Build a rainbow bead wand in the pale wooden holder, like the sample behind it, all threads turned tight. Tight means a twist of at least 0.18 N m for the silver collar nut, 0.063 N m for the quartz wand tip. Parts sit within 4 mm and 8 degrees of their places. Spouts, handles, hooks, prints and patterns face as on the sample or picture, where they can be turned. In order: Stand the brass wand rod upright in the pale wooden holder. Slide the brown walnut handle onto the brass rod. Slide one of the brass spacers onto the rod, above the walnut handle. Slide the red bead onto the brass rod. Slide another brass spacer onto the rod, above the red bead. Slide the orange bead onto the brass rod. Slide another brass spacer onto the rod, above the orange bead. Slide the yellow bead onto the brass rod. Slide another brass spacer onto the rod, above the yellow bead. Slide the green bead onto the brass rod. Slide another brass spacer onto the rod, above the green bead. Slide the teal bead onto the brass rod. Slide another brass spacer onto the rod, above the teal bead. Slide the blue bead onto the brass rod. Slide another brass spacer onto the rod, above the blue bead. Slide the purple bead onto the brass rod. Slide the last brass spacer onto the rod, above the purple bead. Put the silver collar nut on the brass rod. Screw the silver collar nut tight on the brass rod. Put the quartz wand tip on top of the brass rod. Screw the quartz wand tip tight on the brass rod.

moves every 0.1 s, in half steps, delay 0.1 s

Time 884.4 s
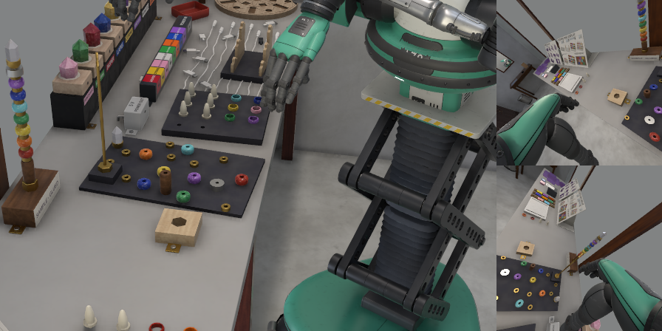C533 R460654633500600501440501420096t515488623i521606624m504606625r487607622l472604602e498662710 L525664570500600500560501580096t515512623i521394624m504394625r487393622l472396602e613630546

hold
R501492502 L501492502e499508498
R501478502e500486497 L501478502e491516501
R502460503498500501500e502468499 L502460503498500501500e489512505
R504446502e502452503 L502448503e490504510
R504452502e504448505 L502452503e491502511
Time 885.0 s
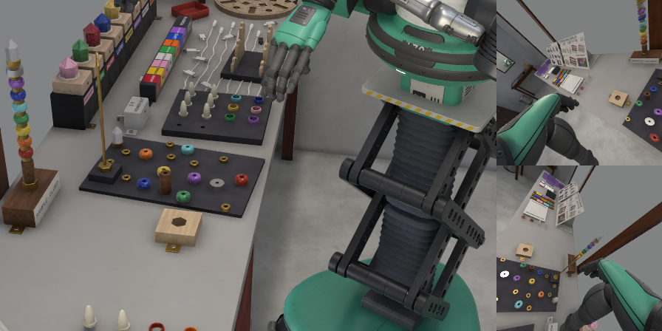C533 R460648633500600500440500420096t515488623i521606624m504606625r487607622l472604602e498658710 L525658571499600499560501580096t515512623i521394624m504394625r487393622l472396602e612632547

R500450500e504444505 L500452500e492494513
R499458498e504450505 L499458498e495488514
R499462498e504454505 L499462498e497490512
R499466498e504458502 L499466498e497492512
R499464498e503458500 L500466500e495494516
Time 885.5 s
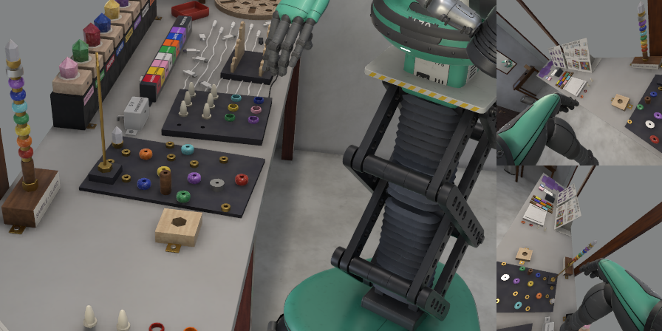C533 R460637634500600500440500420096t515488623i521606624m504606625r487607622l472604602e499645711 L526647571499600499560501580096t515512623i521394624m504394625r487393622l472396602e610630550

R499472498e502470496 L500472500e495500516
R499486498502500499500e500486493 L499488498502500499500e491514514
Le493524510
hold
hold
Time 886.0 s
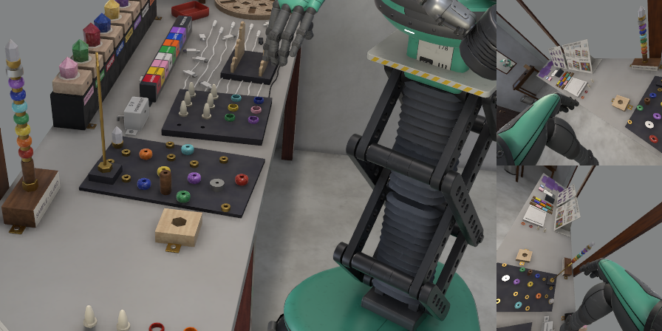C533 R460633633501600501440501420096t515488623i521606624m504606625r487607622l472604602e499639711 L525643571500600500560500580096t515512623i521394624m504394625r487393622l472396602e608632554

hold
hold
B502503496
B507510487
B513519475
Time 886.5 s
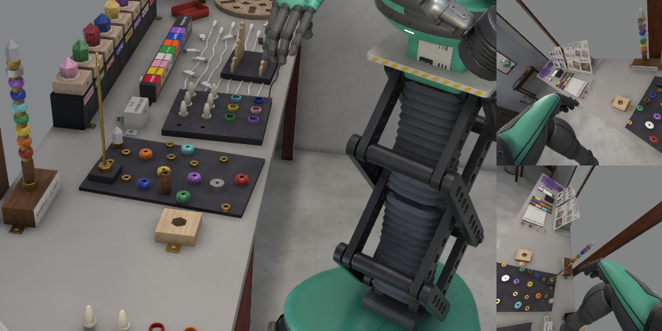C533 R460633635501600500439501421096t515488623i521606624m504606625r487607622l472604602e501639711 L525643571500600499561501579096t515512623i521394624m504394625r487393622l472396602e607633552

B519528465
B525536455
B531543446
B535548438
R499500496 B538552433
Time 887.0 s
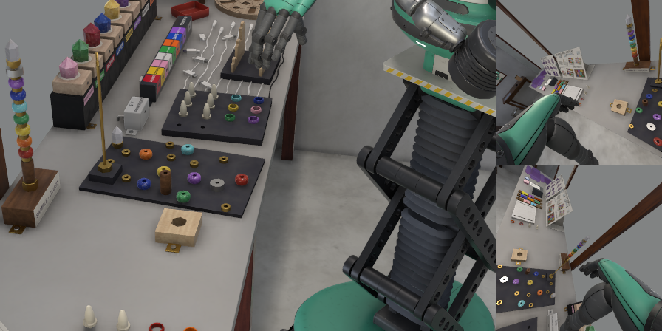C533 R465632637501600501428501430096t515488623i521606624m504606625r487607622l472604602e514639708 L520642565500600499572501570096t515512623i521394624m504394625r487393622l472396602e600633537

B541554428
B543556425
B544557425
B542556427
B540554429
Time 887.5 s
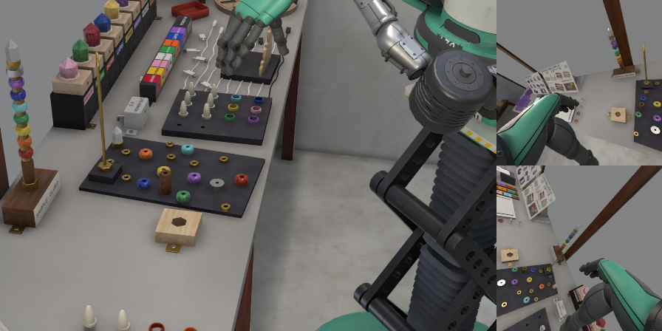C533 R475632640501600500411501454096t515488623i521606624m504606625r487607622l472604602e544639693 L507643555500600500589500546096t515512623i521394624m504394625r487393622l472396602e574632505

B537550434
B534546440
B529540448
B524533457
B518525468
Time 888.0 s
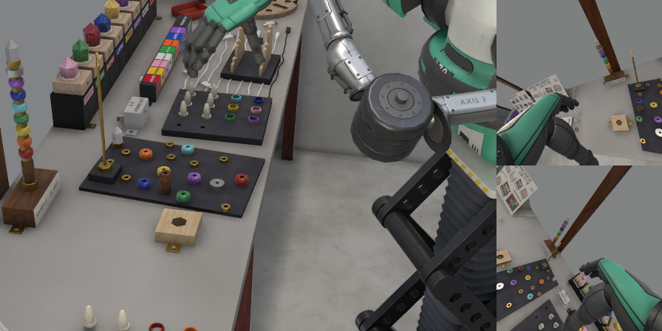C533 R482632641501600500404501473096t515488623i521606624m504606625r487607622l472604602e561639679 L496643551500600500596500527096t515512623i521394624m504394625r487393622l472396602e552632489

B512517478
B505509489
hold
hold
hold
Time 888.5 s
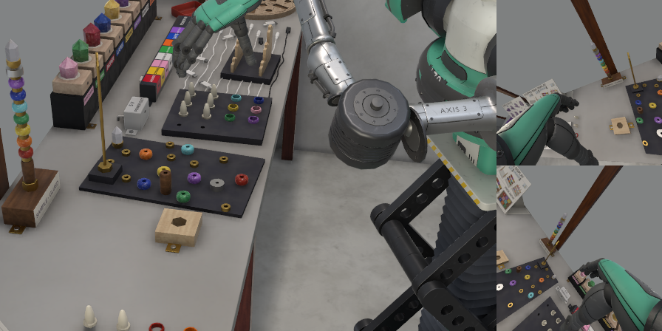C533 R484632642501600500403501477096t515488623i521606624m504606625r487607622l472604602e564639676 L494643552500600500597500523096t515512623i521394624m504394625r487393622l472396602e547632486

hold
hold
hold
hold
hold
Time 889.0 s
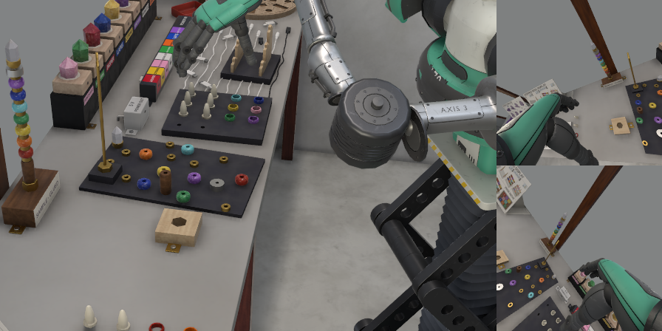C533 R484633642501600500403501477096t515488623i521606624m504606625r487607622l472604602e564639676 L494643551500600500597500523096t515512623i521394624m504394625r487393622l472396602e547633486

hold
Ri499500500m500496500
Ri497500500m500476497r500484501l500495502
Ri496500500m501450480r500456492l502471507
Ri495500500m502446456r502439465l506443491
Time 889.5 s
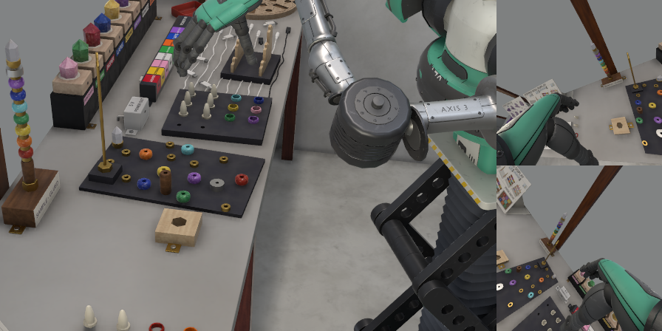C533 R484633642501600500403501477094t515488623i519606624m504589624r487596623l472600604e564639676 L495643552500600500597500523096t515512623i521394624m504394625r487393622l472396602e547632486

Rm502467457r503454448l507443463
Rm501489475l504469455
Rm500498493l501493468
Rm500499495l500500490
Rr500501496l501500495
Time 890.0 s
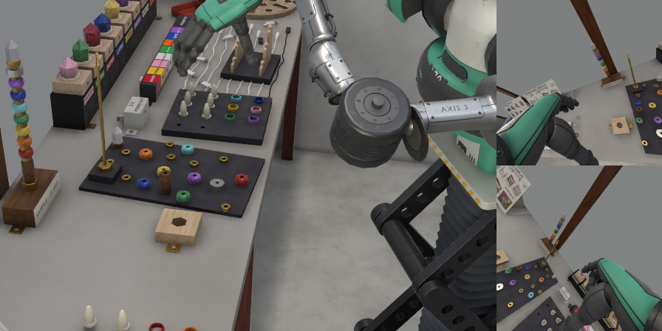C533 R484633642501600500403501477072t515488623i515605624m506544577r490539570l479538562e564639676 L495643552500600500597500523096t515512623i521394624m504394625r487393622l472396602e547632486

Rr500501496
Rl500500499
Rl500501500
hold
hold
hold
hold
Rl500499500
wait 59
R494512495498502501500t500504501i500490502 L505500489
R485530489497504500500t500510501i500484501 L508500477e506492471
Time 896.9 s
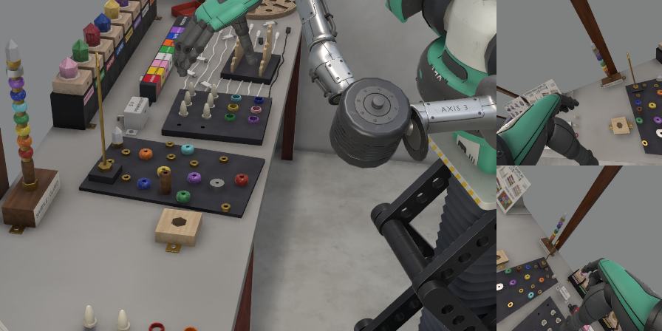C533 R484633642501600500403501477072t515488623i515605624m506544574r490540566l479539560e564639676 L495643552500600500597500523096t515512623i521394624m504394625r487393622l472396602e547632486

R473556480494508499500t500511501i500484496 L513500453e513480446
R462576471490512500500t500511500i500488490 L520498433e524470421
R456588467488514501500t500510495i501489484 L527500416e536464404
R454590467488514501500t500512487i501490487 L530498406e550456396
R455592466490514500500t500512484i501492493 L531498403e562454398
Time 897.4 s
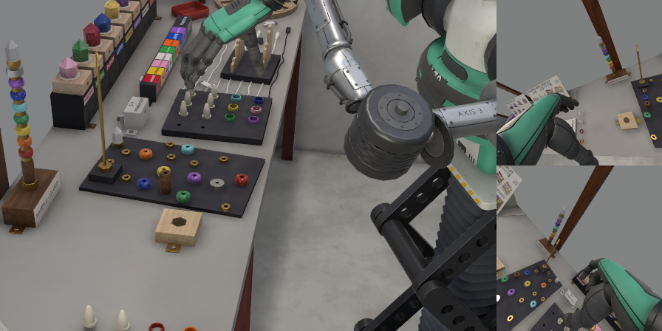C533 R477648636501600494401500485044t515504623i515581615m506544574r490540566l479539560e563647674 L499643539499600500597501523096t515512623i521394624m504394625r487393622l472396602e552627471

R454592467491514501500t500510487i500497498 L531498403e564478408
R454594467490514503500t500503498i501497499 L532500402e566504417
R454592467488514501500t500508500i502490497m500500498r500500498l500501498 L531500403e567514426
R454594467488514501500t500502498i500499500m501500500r499500500l500501500 L529498404e572510432
R454592467490512503500t500500497m500500501r500500501 L529500404
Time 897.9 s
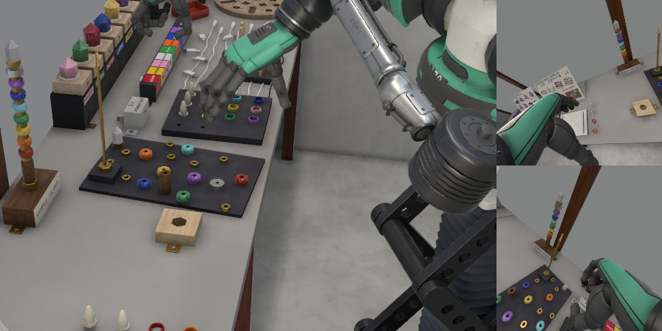C533 R464674626500599483400500498022t516520609i518568606m506544573r490540565l479539559e560661666 L508643511499600500597501523096t515512623i521394624m504394625r487393622l472396602e573624444

R454592467490514503500t501498498m500500501r500500501l500500501 L531498403
R454592467488514501500t501501500 L532500402
R454592467488514501500 L531498403
R454594467490514503500 L530498406
R454594467490514503500 L528500413
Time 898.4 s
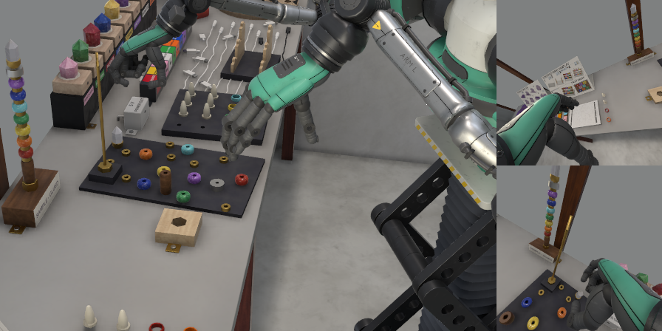C533 R453696618497597474400500509023t517520607i517573607m506544574r490540566l478539560e556670657 L516643489499600500597501523096t515512623i521394624m504394625r487393622l472396602e592626434

R455590466491514501500 L524500425
R461584464491512501500 L517498445
R467574462494510502500 L511498465
R478556469 L505500484
R485534476
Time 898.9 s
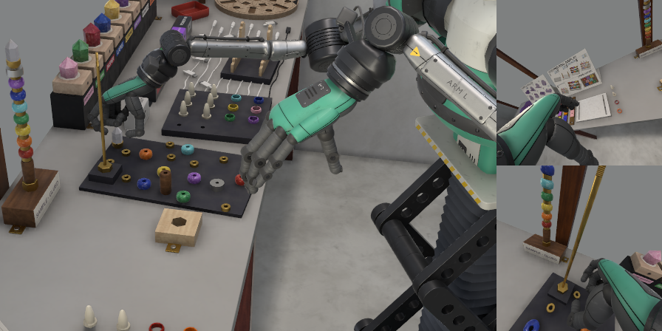C533 R442720607494594467402500520023t517521607i517573607m506544574r490540566l478539560e551679642 L522642471499600500597501523096t515512623i521394624m504394625r487393622l472396602e609627429

R495518486
hold
R500500500
hold
hold
hold
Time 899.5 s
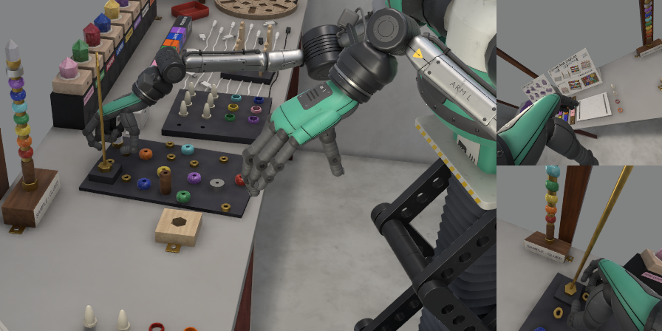C533 R441723604493594467402500520023t517521607i517573607m506544574r490540566l478539560e550679640 L522643471500600500597501523096t515512623i521394624m504394625r487393622l472396602e609627429

hold
R490514490499502498500t501506499i501495500
R479530481499504498500
R481538477i500495500
R491534484501502502500t500502500i500495500
R499522491
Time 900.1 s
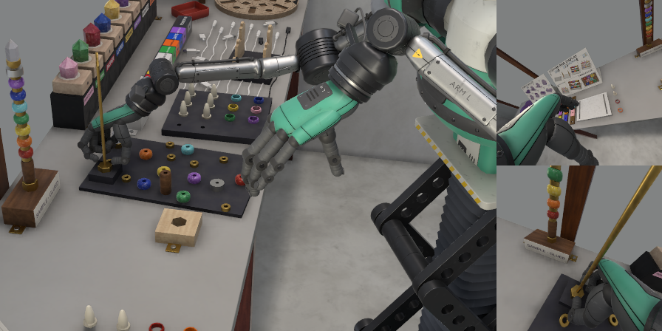C533 R438729601493594466402501522014t518526606i517567607m506544574r490540566l478539560e547679635 L522643471500600500597501523096t515512623i521394624m504394625r487393622l472396602e609627429

Rt500501500i501495500
Rt500498500i500499500
Rt500502499i501496499m500500499r500500499l501500499
R500502500t500507497i501493496m500500497r500500497l501500497
Rt501510496i502490495
Rt500509497m500500497r500500497l501500497
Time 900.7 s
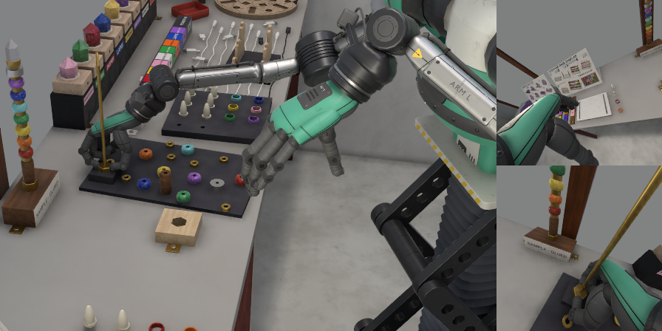C533 R437731600492594467403500522012t518528606i518564607m506544572r490540564l479540558e547680633 L522643471500600500597501523096t515512623i521394624m504394625r487393622l472396602e609627429

R501500502t500510496i502488495m500500497r500500497
R500492500m500500497r500500497l500500498
R500484500t500510496m500500497r500500497l500500498
R500472500
R500460500m500500497r500501497l500501498
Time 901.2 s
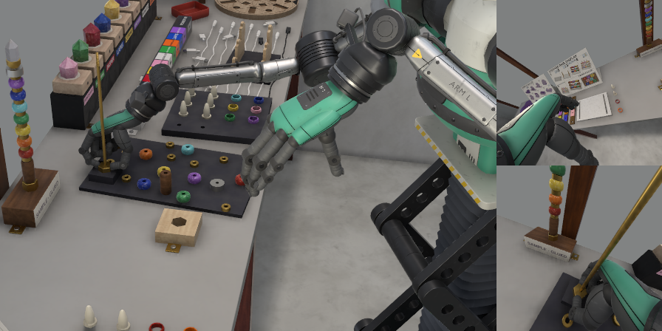C533 R438730600493594467402500522011t517528607i518564608m506544568r490540560l479540554e547680634 L522643471500600500597500523096t515512623i521394624m504394625r487393622l472396602e609627429

R502452499
R505448496m500500497l500501498
R519450486r500501498l500501498
R540458473
R558474457499496498500m500501499r499501499l500501499
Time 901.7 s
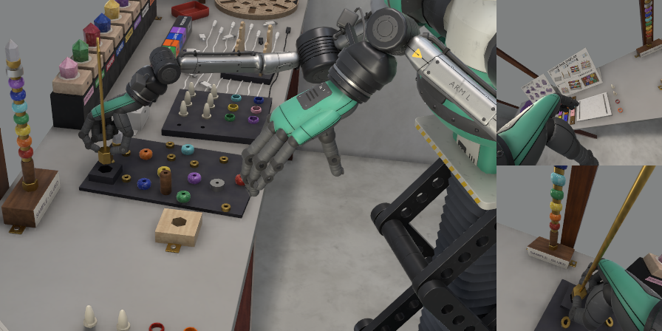C533 R439720599492594467403500522011t517528607i518564608m506544564r490541557l478541552e548679636 L522643471500600500597500523096t515512623i521394624m504394625r487393622l472396602e609627429

R567486449
R571496445500496500500e537520517 L502498499
R573498447500496500500e538518514
R573500447500494500500e537518510
R571498445e535516504
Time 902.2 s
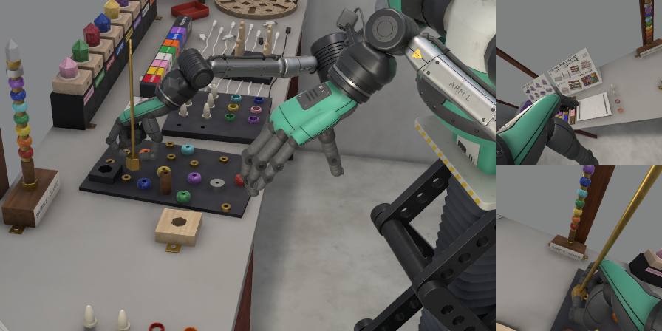C533 R456717587493594467402500520011t517528607i518564608m506545563r490542556l478542551e557684641 L522643471500600500597500523096t515512623i521394624m504394625r487393622l472396602e609627429

R573500444499496498500
R571498445499496498500
R566504444499494498500
R556510444
R537522448
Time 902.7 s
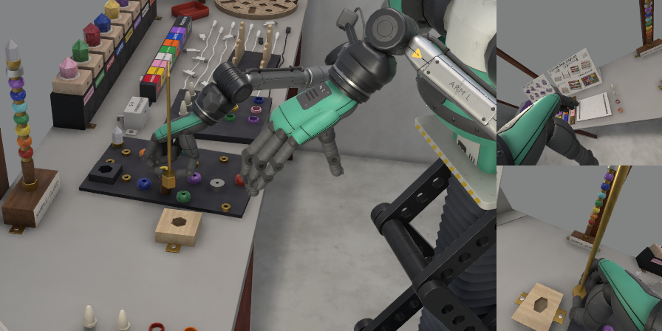C533 R474718574494594466401500516011t517528607i518564608m506545563r490542556l478542551e566689641 L522643471500600500597500523096t515512623i521394624m504394625r487393622l472396602e609627429

R518528457500498500500
R505524469
R500514483
R500506490
Rt501512494i502487494r500501500
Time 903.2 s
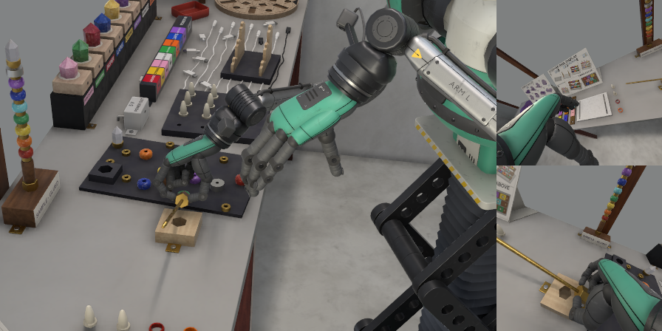C533 R479724563495594466401500514004t518533605i519558605m506545563r490542556l478542551e568692635 L522643471500600500597500523096t515512623i521394624m504394625r487393622l472396602e609627429

R501504502t501506498i501495499
Ri500497501
Rt499496504i499501505m500499511r500498510l501497509
R500502500t499498503i499500504
Rt499501503
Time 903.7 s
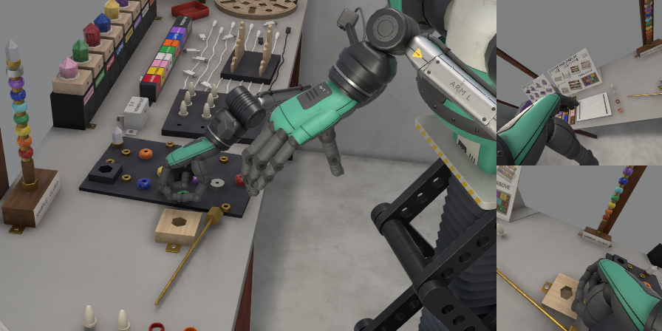C533 R479724563495594466401500514000t518539604i519552605m506544566r490542558l478541553e568692635 L522643471500600500597501523096t515512623i521394624m504394625r487393622l472396602e609627429

Rt500504501i500498500
Rt500501500i500503500
R501500492504502499500t500494500i499509500
R503500480512504496500t500489501i498512500
R504502465521506495500
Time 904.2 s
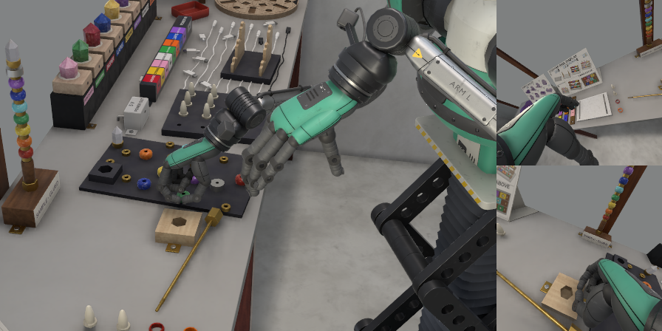C533 R479725563495594467401500515000t517538606i519556608m506544574r490540566l479539560e567692634 L522643471500600500597501523096t515512623i521394624m504394625r487393622l472396602e609627429

R506502454527508493500t500495500i499505500
R507502448531508492500
R507502448531510492500
R507502448531510492500
R508502447531510492500
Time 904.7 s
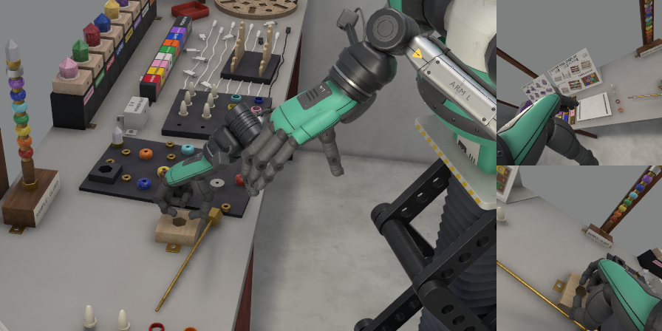C533 R481726551500600492403502523011t517529607i517565608m506544574r490540566l479539560e557692614 L522643471500600500597501523096t515512623i521394624m504394625r487393622l472396602e609627429

R508502447531510492500
R508504447531510492500
R505508446529508492500
R501514447525506494500e469458421
R498518457516504495500e470460442
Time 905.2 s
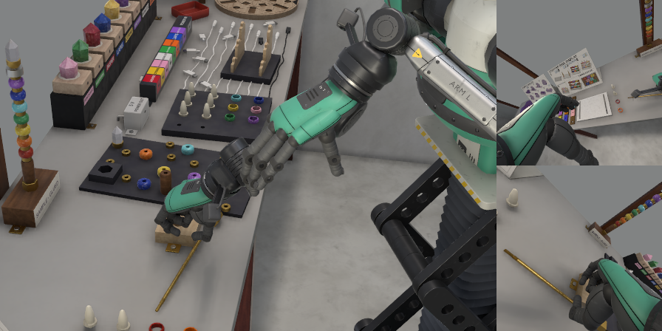C533 R483727540506598517405501531011t517529607i517565608m506544574r490540566l479539560e551687596 L522643471500600499597501523096t515512623i521394624m504394625r487393622l472396602e609627429

R496518471e476470468
R497514485502500499500e483482487
R497504492500500500500e488488497
Re490494503
hold
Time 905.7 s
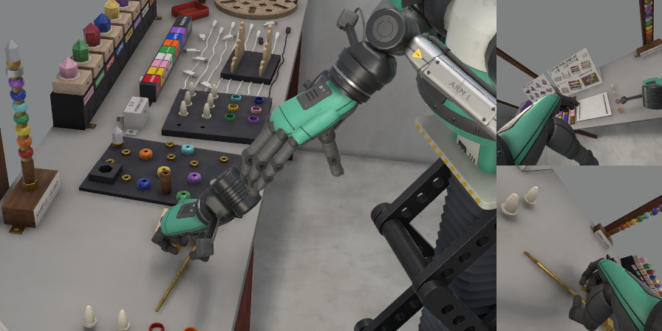C533 R483731533509596525405500533011t517529607i517565608m506544574r490540566l479539560e546680587 L522643471500600500597501523096t515512623i521394624m504394625r487393622l472396602e609627429

hold
R500500500
hold
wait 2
R502512499e492492506
R502524499e489490505
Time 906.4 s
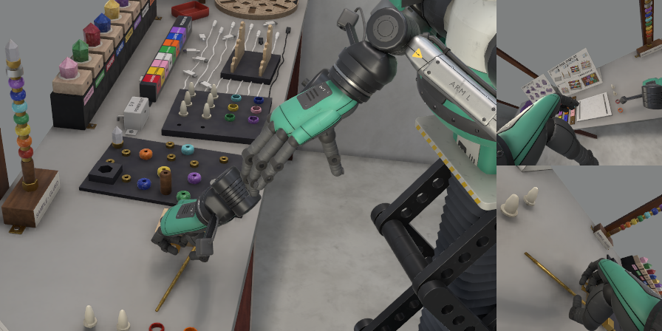C533 R483731533509597525406500533011t517529607i517565608m506544574r490540566l479539560e545679588 L522643471500600500597501523096t515512623i521394624m504394625r487393622l472396602e609627429

R500528503e492492503
R501528502e496496501
R500520500e496494501
R500512500498500501500e496496501
R500504500e497498502
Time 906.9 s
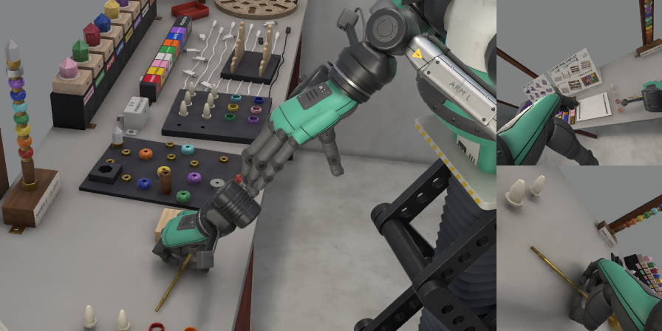C533 R483737533509596525405500533011t517529607i517565608m506544574r490540566l479539560e543678588 L522643471500600500597501523096t515512623i521394624m504394625r487393622l472396602e609627429

hold
hold
hold
R500500500t500503500i500497500
R500498500t500505500i500495500
Re494494502
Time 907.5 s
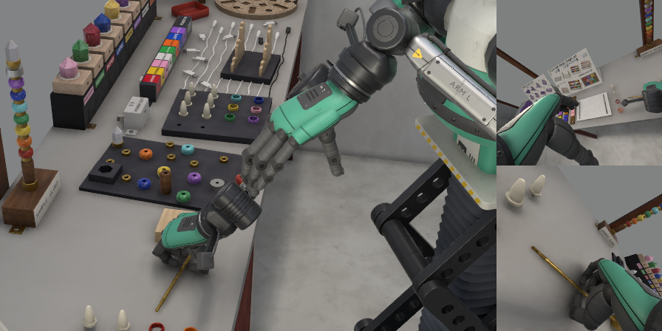C533 R483738533508597524406500533007t517531607i518563608m506544574r490540566l479539560e543677588 L522643471500600500597501523096t515512623i521394624m504394625r487393622l472396602e609627429

Ri501495500
Ri501495500
Rt500501500i501495500
Rt500502500i500495500
Rt500503500i500495500
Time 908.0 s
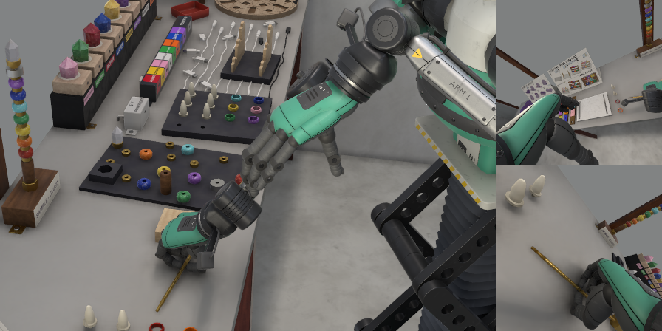C533 R483738533508597524406500533001t517534607i519556608m506544574r490540566l479539560e542676589 L522643471500600500597501523096t515512623i521394624m504394625r487393622l472396602e609627429

Rt500503500i499500500
Rt500500499i500499499
Rt501503497i501495497m500500499r500500498l500500498
Rt501507495i502491495m500500497r500500497l501500497
Rt501508495r500500497
Rt501509496i502492496m500500497r500500497l501501497
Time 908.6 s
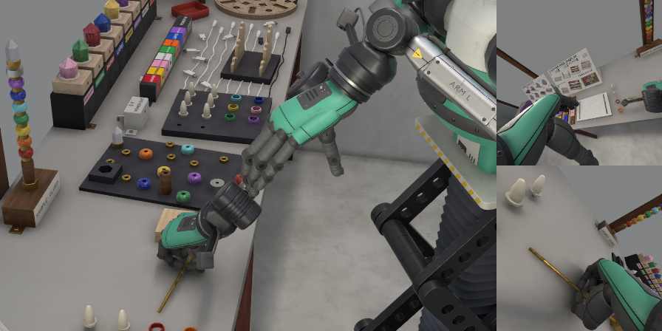C533 R483738533508597524406500533000t518537605i520553607m506544571r490540563l479539557e542677589 L522643471500600500597501523096t515512623i521394624m504394625r487393622l472396602e609627429

Ri501492496m500500497r500500497
Rm500500497l500500498
Rm500500497r500500497l500500498
R500496500498500501500
R501492502494500502500i498492495m500500497r500501497l500501498
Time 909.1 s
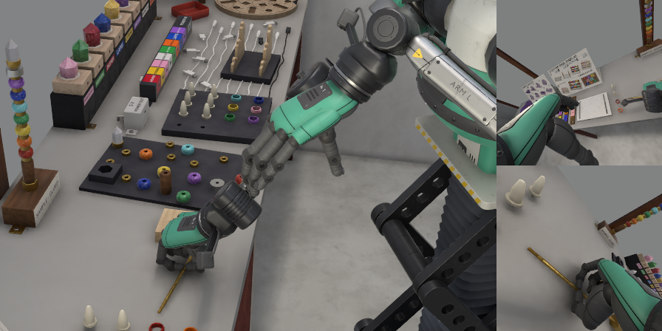C533 R483737533508597524406500533000t518537606i523552608m506544567r490540559l479540554e542677589 L522643471500600500597501523096t515512623i521394624m504394625r487393622l472396602e609627429

R500484503488500504500
R500476503485500506500m500500497r500501498l500501498
R501468502480500507500
R503464500476500508500
R504458505473500510500t501508496m500501499r500501499l500501499
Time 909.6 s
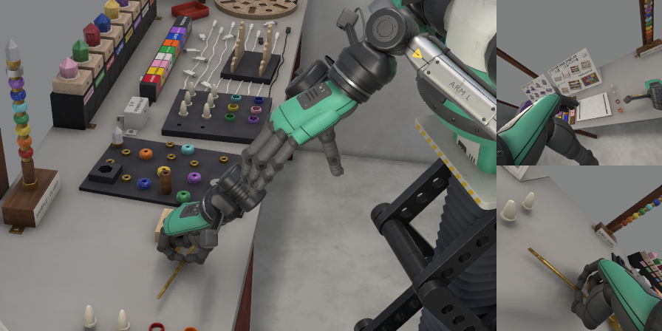C533 R483731533503600509406500533000t518537606i521552608m507544563r490541557l478541551e542679598 L522643471500600500597501523096t515512623i521394624m504394625r487393622l472396602e609627429

R505456506469500512500
R505454511467500512500t501509496i500491495r500502499
R507456512468500511500
R507460512473500510500e511508556
R507468512477498509500e510504547
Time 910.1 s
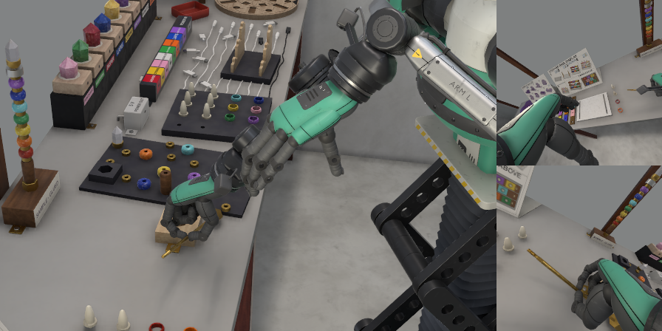C533 R484721534494599484406500533000t518537606i521552608m506545563r490543556l478542551e544683611 L522643471500600500597500523096t515512623i521394624m504394625r487393622l472396602e609627429

R504476509482500506500e509504536
R503486508488500504500
R502492503
Rt502510495i500491493
hold
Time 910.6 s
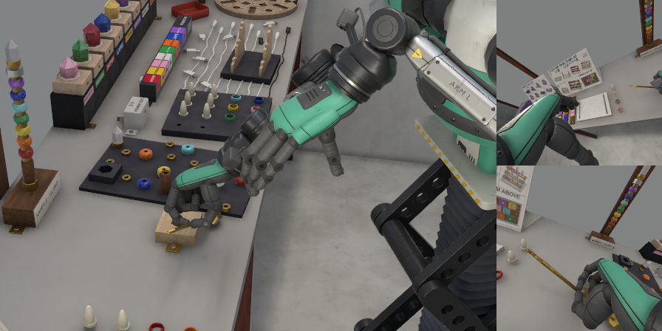C533 R485717536490596473406500533000t518537606i521552608m506545563r490543556l478542551e546684619 L522643471500600500597501523096t515512623i521394624m504394625r487393622l472396602e609627429

hold
R501494502496500501500
R502490506491500504500
R504482512485500506500
R507476517480500507500
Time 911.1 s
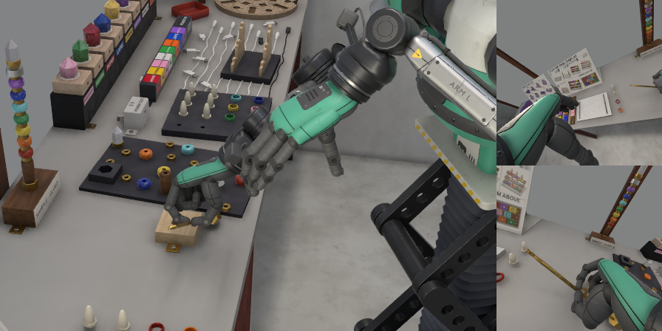C533 R485716536489594469406500533000t518537606i522552608m506545563r490543556l478542551e547684620 L522643471500600500597501523096t515512623i521394624m504394625r487393622l472396602e609627429

R509472523474500509500
R512468526469500512500
R511468532468502514500
R512468536465504513500
R512470541463508514500
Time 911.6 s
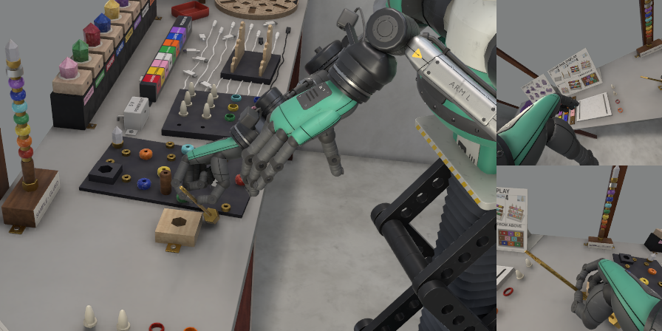C533 R487708542480582446406500534000t518537606i522552608m506545563r490543556l478542551e554686634 L522643471500600500597500523096t515512623i521394624m504394625r487393622l472396602e609627429

R514474542463508514500t503510495i499491493e553492565
R514478542465508516500e555490561
R516482543465510516500e559490553
R519486543467510516500
R519488543467508516500i501491494
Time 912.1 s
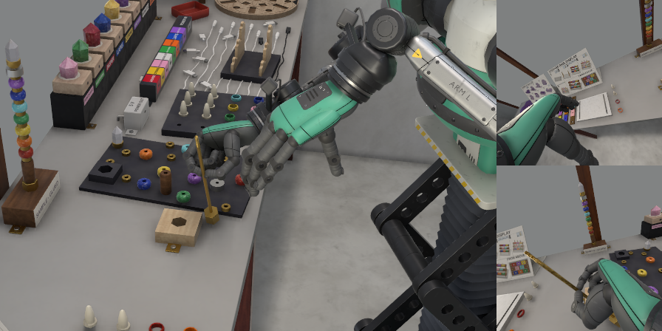C533 R490701552466557426409500542000t518537606i520552608m506545563r490543556l478542551e568684650 L522643471500600500597500523096t515512623i521394624m504394625r487393622l472396602e609627429

R521490542467508516500
R522492541469508515500
R522492536473508514500
R520490530478506514500
R515486524483506510500
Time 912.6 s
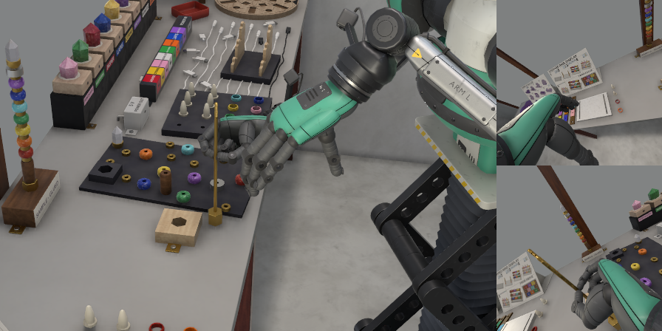C533 R495697563454529416412500548000t518537606i519552608m506545563r490543556l478542551e591684657 L522643471500600500597500523096t515512623i521394624m504394625r487393622l472396602e609627429

R512480516488504507500
R506478508494504505500e526506491
R501474502e513508491
R496468498500504500500e495506494
R491466494500506500500e481506494
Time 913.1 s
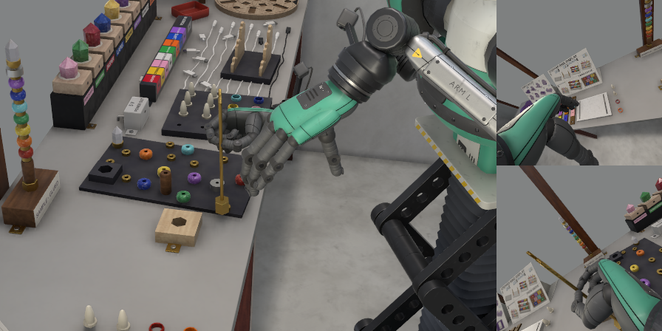C533 R496692565451522416414500551000t518537606i519552608m506545563r490543556l478542551e597685655 L522643471500600500597500523096t515512623i521394624m504394625r487393622l472396602e609627429

R479474488500508500500e472512486
R468488484500508500500e468520474
R463496483500508500500e466522468
R463500483500508500500
R463500483502508499500
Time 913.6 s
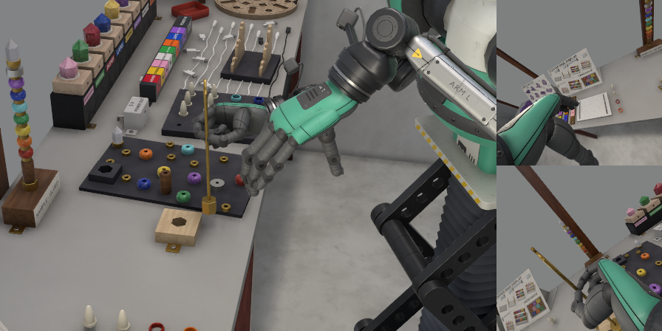C533 R487689561444522420418500557000t518537606i519552608m506545563r490543556l478542551e589691648 L522643471500600500597500523096t515512623i521394624m504394625r487393622l472396602e609627429

R463500483502506499500
R463498483500508500500
R465498483500508500500
R475498489
R484498495500504500500
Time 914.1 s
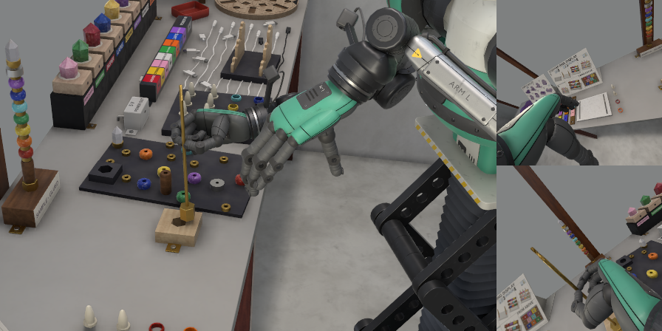C533 R479689557440522423421500562000t518537606i519552608m506545563r490543556l478542551e584694640 L522643471500600500597501523096t515512623i521394624m504394625r487393622l472396602e609627429

R493498498
Re491498501
hold
hold
Rt503509496
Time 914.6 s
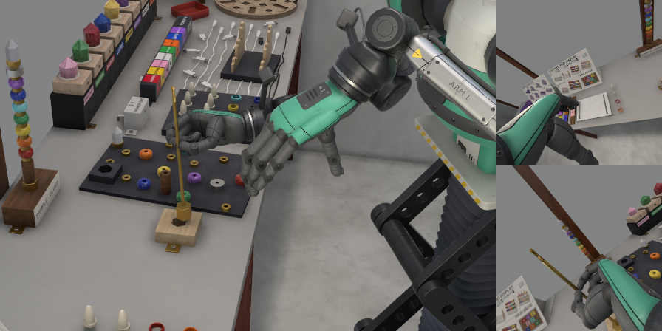C533 R477689556439522424422500563000t518537606i519552608m506545563r490543556l478542551e582695638 L522643471500600500597500523096t515512623i521394624m504394625r487393622l472396602e609627429

hold
hold
hold
hold
hold
